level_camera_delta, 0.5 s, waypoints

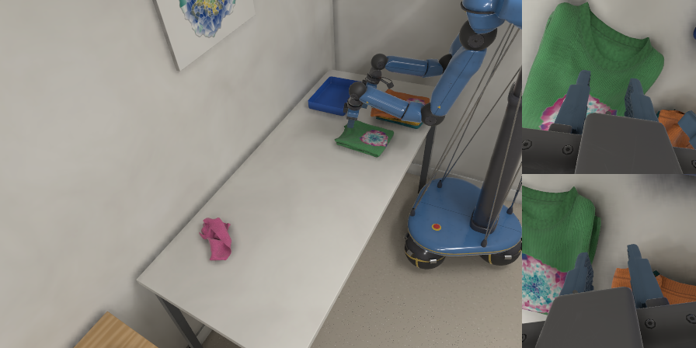R 335 1175 1690, -29 96 -4, 23 11 97, 40. L 246 1175 1555, -8 95 31, 30 -27 91, 40. Base. Camera 2086, -11 68 73, 99 16 0

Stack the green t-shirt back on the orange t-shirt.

R452551475486534497500 L448550468496535507500 B500500500
